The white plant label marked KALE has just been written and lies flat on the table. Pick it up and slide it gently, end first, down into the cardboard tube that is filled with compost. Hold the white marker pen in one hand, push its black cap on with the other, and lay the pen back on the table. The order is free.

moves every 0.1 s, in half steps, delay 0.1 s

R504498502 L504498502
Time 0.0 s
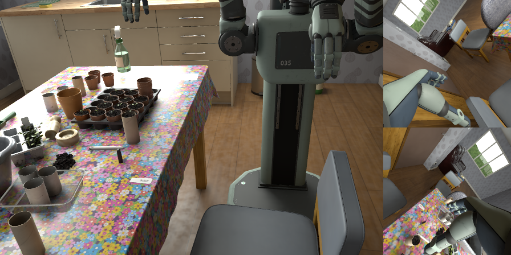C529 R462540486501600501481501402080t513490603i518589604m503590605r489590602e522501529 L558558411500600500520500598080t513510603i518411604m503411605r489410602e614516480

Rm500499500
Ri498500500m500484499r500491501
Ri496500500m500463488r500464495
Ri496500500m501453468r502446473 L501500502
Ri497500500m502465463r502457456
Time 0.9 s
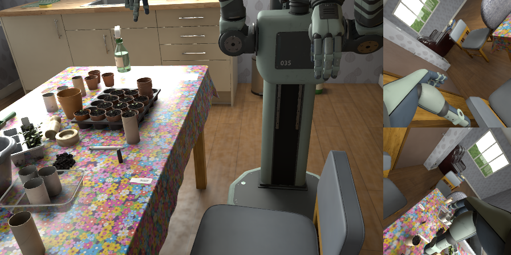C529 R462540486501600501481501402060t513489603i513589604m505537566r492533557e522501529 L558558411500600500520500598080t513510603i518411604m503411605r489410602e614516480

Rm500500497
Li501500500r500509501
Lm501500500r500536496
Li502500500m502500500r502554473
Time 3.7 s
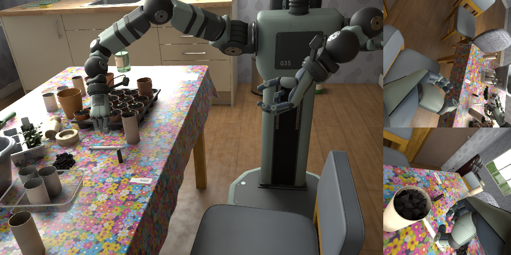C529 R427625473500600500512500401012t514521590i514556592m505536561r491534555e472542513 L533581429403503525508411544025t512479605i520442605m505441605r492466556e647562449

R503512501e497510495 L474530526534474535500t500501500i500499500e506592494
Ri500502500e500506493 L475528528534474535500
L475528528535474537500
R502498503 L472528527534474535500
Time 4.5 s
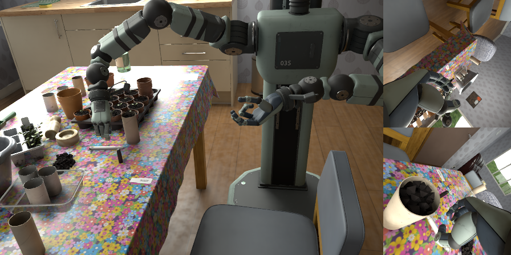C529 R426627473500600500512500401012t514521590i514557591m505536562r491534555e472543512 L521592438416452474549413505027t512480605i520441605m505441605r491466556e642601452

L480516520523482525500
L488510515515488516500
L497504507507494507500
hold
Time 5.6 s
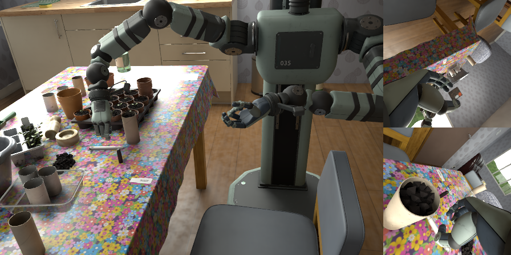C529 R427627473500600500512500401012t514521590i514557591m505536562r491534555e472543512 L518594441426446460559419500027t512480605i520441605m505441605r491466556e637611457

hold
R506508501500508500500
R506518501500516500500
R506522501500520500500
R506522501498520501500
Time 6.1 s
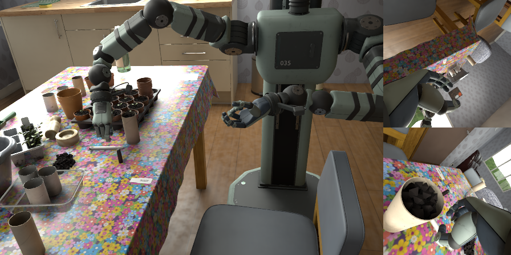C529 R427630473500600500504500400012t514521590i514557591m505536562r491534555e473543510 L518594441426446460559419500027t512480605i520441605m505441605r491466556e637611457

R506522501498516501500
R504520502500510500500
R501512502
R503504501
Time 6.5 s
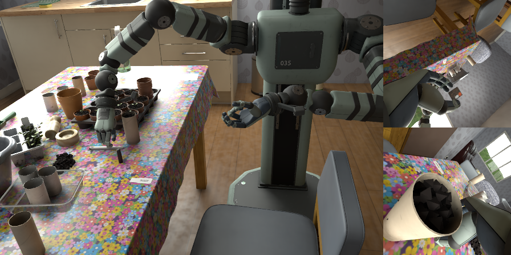C529 R428635473500600500493500400012t514521590i514557591m505536562r491534555e474543508 L518594441426446460559419500027t512480605i520441605m505441605r491466556e637611457

hold
hold
hold
R501500502
R501504502
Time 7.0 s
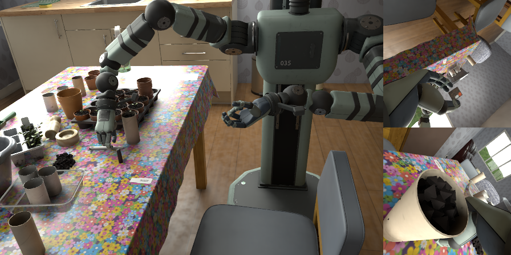C529 R428635473500600500494500400012t514521590i514557591m505536562r491534555e474544508 L518594441426446460559419500027t512480605i520441605m505441605r491466556e637611457

R503508501
R503510501
R501508502
R501506502
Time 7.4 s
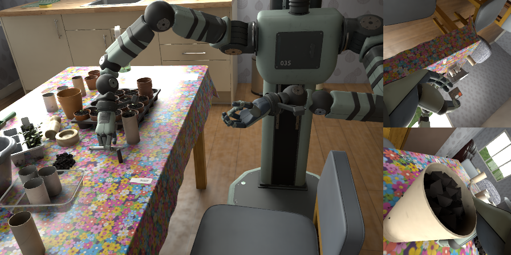C529 R428638473500600500494500400012t514521590i514557591m505536562r491534555e473545508 L518594441426446460559419500027t512480605i520441605m505441605r491466556e637611457

R501506502
R503506501
R503508501
R503498501
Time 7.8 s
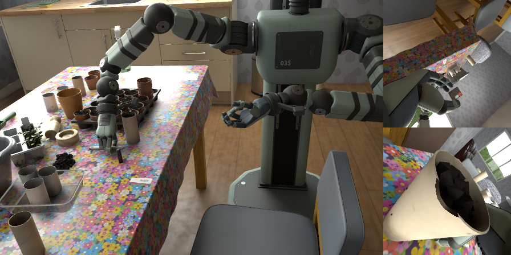C529 R428639473500600500494500400012t514521590i515557591m505536562r491534555e473546508 L518594441426446460559419500027t512480605i520441605m505441605r491466556e637611457

R502496503
hold
hold
hold
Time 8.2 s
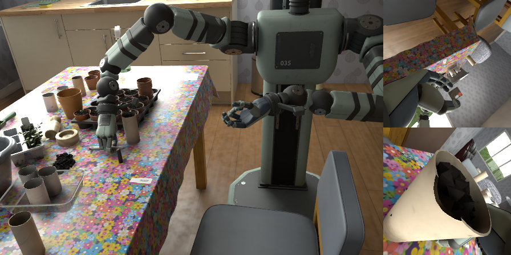C529 R428639473500600500494500400012t514521590i514557591m505536562r491534555e473546508 L518594441426446460559419500027t512480605i520441605m505441605r491466556e637611457

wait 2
Rt501504500i500496500
hold
Rt500504500i500495500
Ri500495500
Rt500502500i501495500
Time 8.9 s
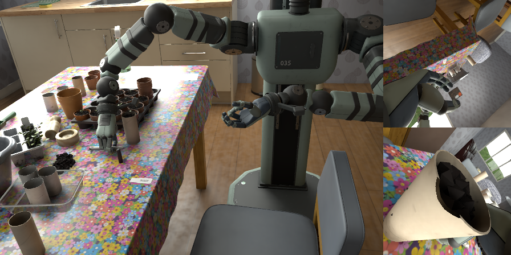C529 R428639473500600500494500400006t514525590i515553591m505536562r491534555e473546508 L518594441426446460559419500027t512480605i520441605m505441605r491466556e637611457

Rt500502500i500495500
Rt500502500i500495500
Rt500501500i500499500
Rt500500499i500499499
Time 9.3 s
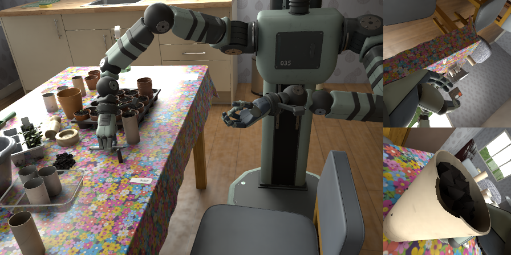C529 R428639473500600500494500400002t514527590i515548592m505536562r491534555e473546508 L518594441426446460559419500027t512480605i520441605m505441605r491466556e637611457

R501500502t501503498i501497498m500500498r500500498
Rt501505497i501495497m500500497
R504500502r500500498
R504500502t501506498i501494498m500500497r500500498
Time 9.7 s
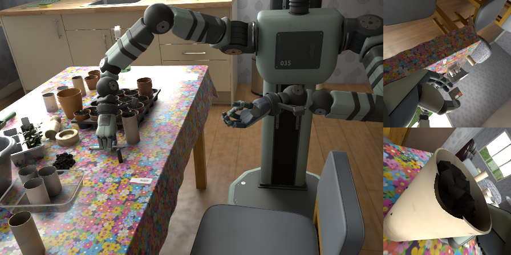C529 R428639473500600500494500400001t515528589i516547591m505536560r491534554e473546508 L518594441426446460559419500027t512480605i520441605m505441605r491466556e637611457

R503500501r500500498
Rm500500497r500500498
Rr500500498
Rt500506498m500500497r500500498
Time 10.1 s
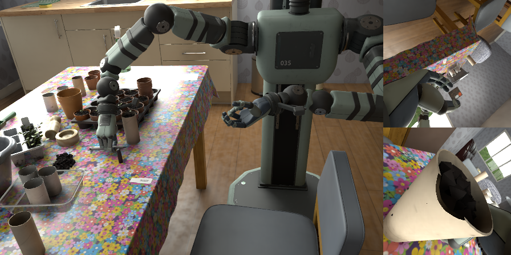C529 R428639473500600500494500400001t515528590i516547591m505536556r492534551e473546508 L518594441426446460559419500027t512480605i520441605m505441605r491466556e637611457

R502502503
Rm500500498r500501498
hold
R501498502
R501496502t501506498m500501499r500501498
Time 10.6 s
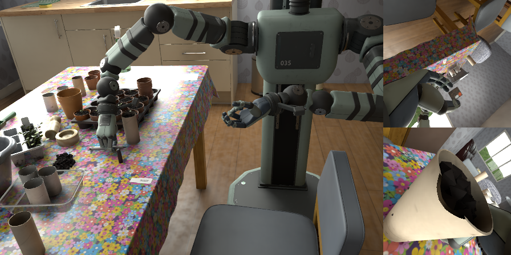C529 R428639473500600500494500400001t514528590i516547591m505537554r491535549e473546508 L518594441426446460559419500027t512480605i520441605m505441605r491466556e637611457

R501494502
R504486502
R504480502
R503482501
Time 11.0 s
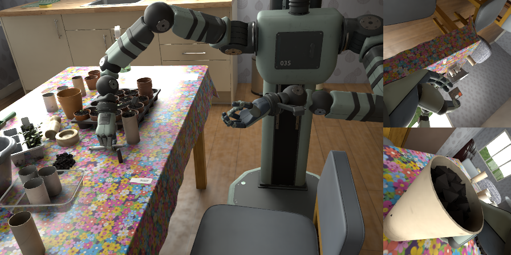C529 R428637473500600500494500400001t515528590i516547591m505537553r491536547e473545508 L518594441426446460559419500027t512480605i520441605m505441605r491466556e637611457

hold
hold
R501476502
R501450502
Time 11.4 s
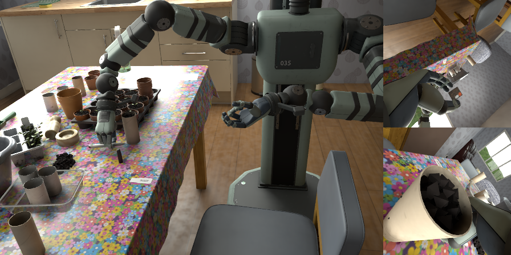C529 R427635473500600500494500400001t515528590i516547591m505537553r491536547e474543508 L518594441426446460559419500027t512480605i520441605m505441605r491466556e637611457

R504428502
R506414501
R511406495498506494500
R523404488496514486500
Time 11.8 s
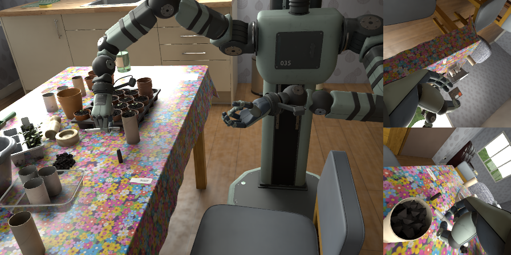C529 R429617472502600500492500400001t515528590i516547591m505537553r491536547e479533511 L518594441426446460559420500027t512480605i520441605m505441605r491466556e638611457

R537418476494524475500
R549438469494532468500
R553454464492534465500
R553464464491534463500
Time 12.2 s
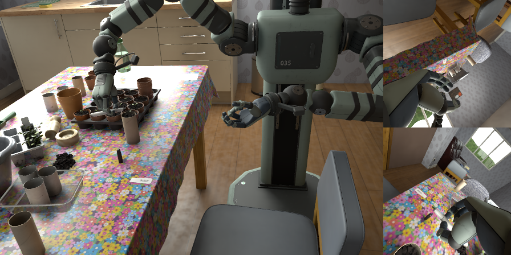C529 R437603466519598494473499404001t515528590i516547591m505537553r491536547e485525513 L518594441426446460559420500027t512480605i520441605m505441605r491466556e637611457

R554468466491534463500
R554470466492536465500
R556468464492536465500
R557470466492536465500
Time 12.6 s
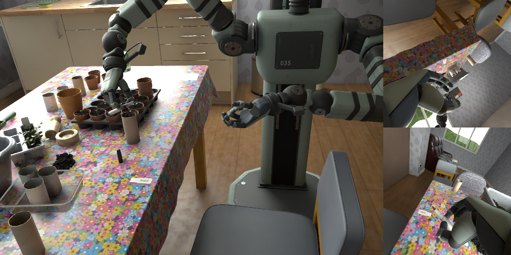C529 R451596456544587477446505416001t515528590i516547591m505537553r491536547e492517516 L518594441426446460559419500027t512480605i520441605m505441605r491466556e637611457

R555470467490536466500
R555470467489534464500
R557470466491534463500e532480501
R557472466492536465500
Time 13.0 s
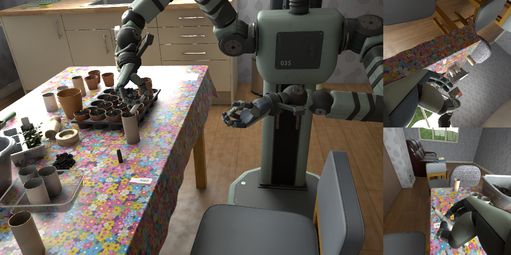C529 R463589448557570457428518433001t515528590i516547591m505537553r491536547e499512518 L518594441426446460559419500027t512480605i520441605m505441605r491466556e637611457

R558470465492536465500
R559470467491534463500e547484491
R559470467491534463500e555486479
R558472465492534465500e564488473
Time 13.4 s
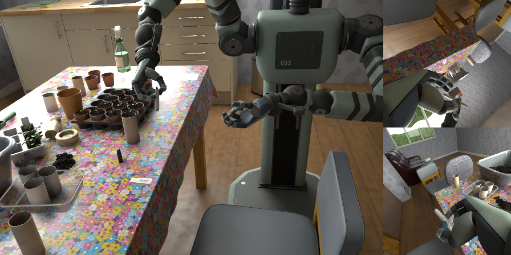C529 R476582439559551438420535452001t515528590i516547591m505537553r491536547e510508516 L518594441426446460559419500027t512480605i520441605m505441605r491466556e637611457

R560472464492536465500e571490474
R561472466491536463500e570492484
R562470467491536463500
R563474469492534465500
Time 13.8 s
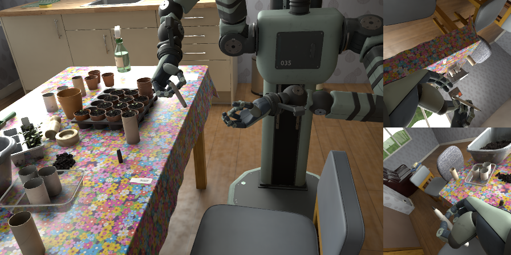C529 R489576430551531420421555472001t515528590i516547591m505537553r491536547e526505513 L518594441426446460559419500027t512480605i520441605m505441605r491466556e637611457

R567490479492530469500
R568508492493526474500
R554520506496516483500e540502500
R536526515498506494500
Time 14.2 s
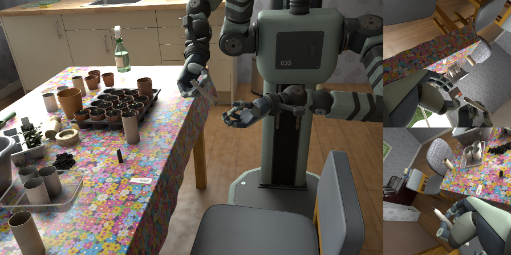C529 R502576428539519410428568483001t515528590i516547591m505537553r491536547e539505514 L519594441426446460559420500027t512480605i520441605m505441605r491466556e637611457

R518518513
hold
hold
hold
R506512506506498491500
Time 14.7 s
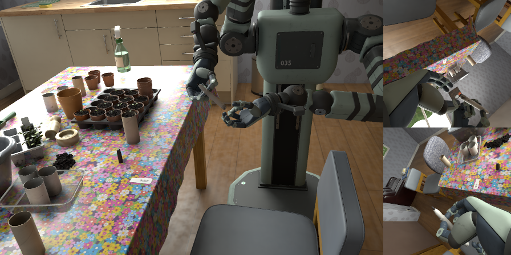C529 R504578429539518410429568483001t515528590i516547591m505537553r491536547e540505513 L519594441426446460559420500027t512480605i520441605m505441605r491466556e637611457

R512526511514498484500
R518532517514498484500
R526534522511498488500
R528530522
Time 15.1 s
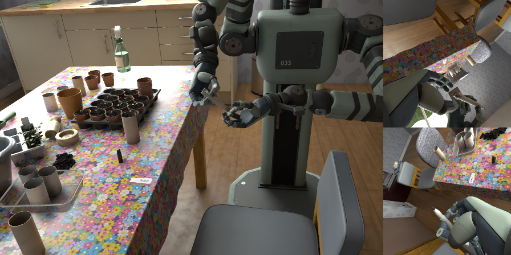C529 R507584431542522412436576488001t515528590i516547591m505537553r491536547e537505513 L518594441426446460559419500027t512480605i520441605m505441605r491466556e637611457

R527526520501500497500
R522520517
R516514514500500500500
R508508509
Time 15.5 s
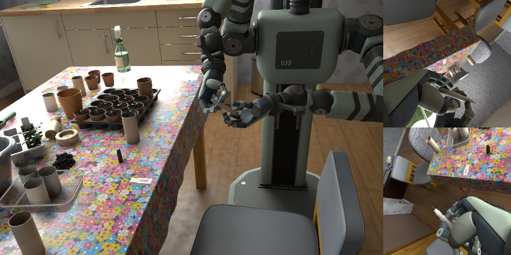C529 R512590435543522412438578489001t515528590i516547591m505537553r491536547e538506512 L519594441426446460559420500027t512480605i520441605m505441605r491466556e637611457

hold
hold
hold
Lt500496500i500504500m500503500
Lt500494500i500505500m500505500
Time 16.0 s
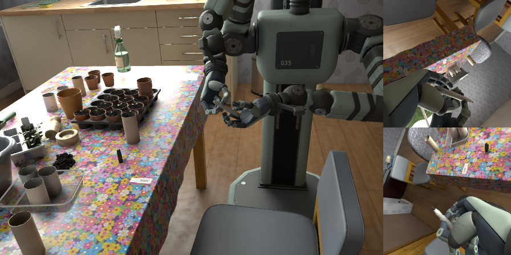C529 R513591436543522412438578489001t515528590i516547591m505537553r491536547e539506512 L519594441426446460559420500027t512480605i520441605m505441605r491466556e637611457

Li500505500
Lt500495500i500506500m500505500
Lt500495500i500506500m500505500
Rt502505498i501494496 Lt500495500i500506500m500505500
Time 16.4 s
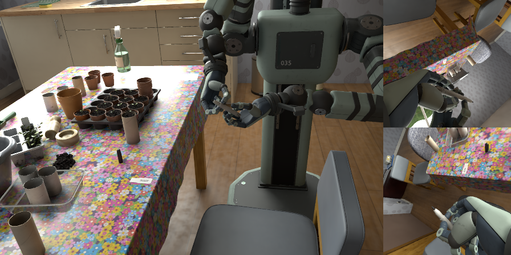C529 R513591436543522412438578489001t515528590i516547591m505537553r491536547e539506512 L519594441426446460559420500012t513473605i520449606m505448605r491466556e637611457

Lt500495500i500506500m500505500
Lt500495500i500506500m500505500
Lt500499500i500506500m500505500
Lt501495498i499502499m500501499r500500499
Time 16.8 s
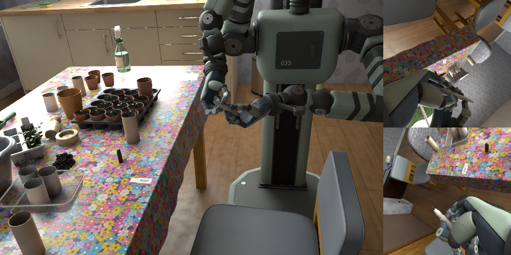C529 R513591436543522412438578489001t515528590i516547591m505537553r491536547e539506512 L519594441426446460559420500005t512471605i521454606m505452606r491466556e637611457

Lt501491497i499502498m500502498r500500497
Lm500501498
Lt501490498i499503499m500504499
Lt500492498i499504499r500500498
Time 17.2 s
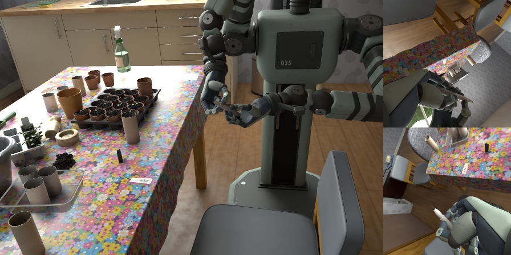C529 R513591436543522412438578489001t515528590i516547591m505537553r491536547e539506512 L519594441426446460559420500004t513469605i520454606m505451605r491466553e637611457

hold
Lr500499498
hold
Rt500503499i500497498 Lt501492498m500505498
Rt500500501i500499500
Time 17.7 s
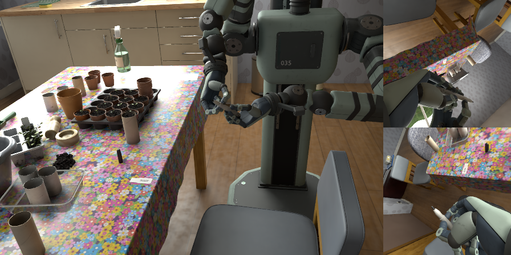C529 R513591436543522412438578489001t515528590i516547591m505537553r491536547e539506512 L519594441426446460559420500003t512470605i520455606m505452606r491465551e637611457

Rt500499500i500501500
Lr500500499
Rt500499499i500501499
Rt500498500i500501500
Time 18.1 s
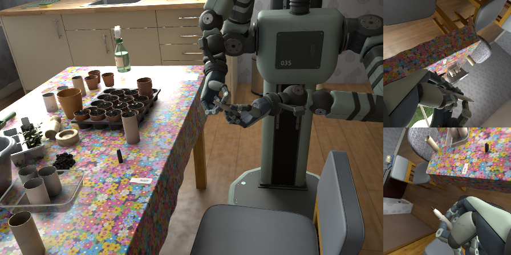C529 R513591436543522412438578489003t515527590i516548591m505537553r491536547e539506512 L519594441426446460559420500003t513470605i520455606m506452606r491465550e637611457

Rt500494500i500505500
Rt500493501i499510500m500499504r500499504 Lt501491498m499505498
Rt499496500i499508500m500499506r500498505
Rt499499500m500499506r500498506 Lt501491497r500499499
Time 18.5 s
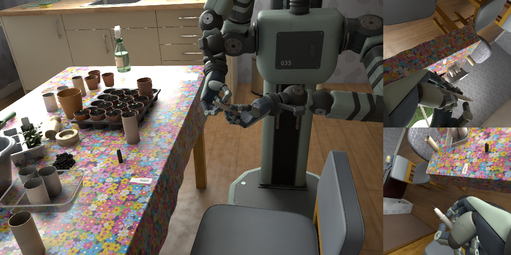C529 R513591436543522412438578489012t515521590i515555591m505537555r492535549e539506512 L519594441426446460559420500003t513470605i520455606m505452606r491465550e637611457

R494492509m500500505r500499504
R478478521r500500503 Lt501491497
R466470532m500500502r500500502
R462468536e478486536
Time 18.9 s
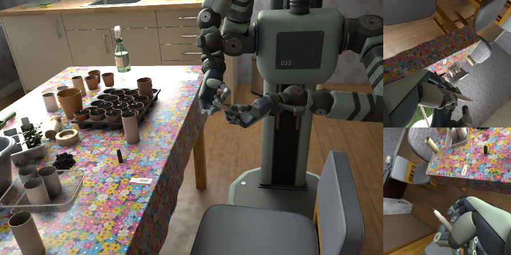C529 R510588439543522412438578489013t514521590i515558591m505536561r492534554e535504517 L519594441426446460559420500003t513469605i520455606m505452606r491464549e637611457

R469474529m500500501e492492521
R488486515
hold
hold
